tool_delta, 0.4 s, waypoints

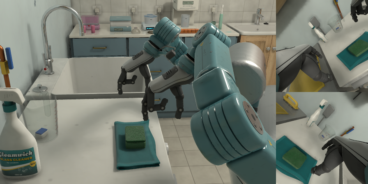R -12 396 900, -1 100 -1, -100 -1 -7, 50, tips 15 2 124, 15 91 125, 6 44 74. L 64 366 673, -1 100 0, 99 1 12, 47, tips 15 -4 124, 15 -89 126, 6 -44 74. Camera 567, 0 41 91, 100 0 0

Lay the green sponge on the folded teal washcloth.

done
